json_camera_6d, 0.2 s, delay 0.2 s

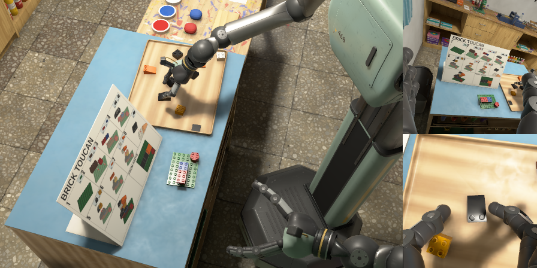R -131 -171 1651, -59 46 67, -5 -84 53, 46, tips 0 -33 145, 23 103 129, 0 31 146, -23 99 132. L 100 182 952, -88 -22 41, 35 -90 26, 126, tips 0 76 145, 23 -74 147, 0 -74 147, -23 -74 147. Base. Camera 2166, 2 -53 -85
{"right": {"position": [-0.131, -0.171, 1.651], "rotation": [-0.808, -0.279, -0.519, -0.052, -0.844, 0.533], "gripper": 0.046, "thumb": [0.000, -0.033, 0.145], "index": [0.023, 0.103, 0.129], "middle": [0.000, 0.031, 0.146], "ring": [-0.023, 0.099, 0.132]}, "left": {"position": [0.100, 0.182, 0.952], "rotation": [-0.311, -0.379, -0.872, 0.351, -0.898, 0.265], "gripper": 0.126, "thumb": [0.000, 0.076, 0.145], "index": [0.023, -0.074, 0.147], "middle": [0.000, -0.074, 0.147], "ring": [-0.023, -0.074, 0.147]}, "base": [0.000, 0.000, 0.000]}

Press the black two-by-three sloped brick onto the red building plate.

{"right": {"position": [-0.137, -0.178, 1.664], "rotation": [-0.820, -0.290, -0.493, -0.020, -0.847, 0.532], "gripper": 0.046, "thumb": [0.000, -0.033, 0.145], "index": [0.023, 0.103, 0.129], "middle": [0.000, 0.030, 0.147], "ring": [-0.023, 0.102, 0.129]}, "left": {"position": [0.100, 0.182, 0.952], "rotation": [-0.310, -0.379, -0.872, 0.351, -0.898, 0.266], "gripper": 0.126, "thumb": [0.000, 0.076, 0.145], "index": [0.023, -0.074, 0.147], "middle": [0.000, -0.074, 0.147], "ring": [-0.023, -0.074, 0.147]}, "base": [0.000, 0.000, 0.000]}
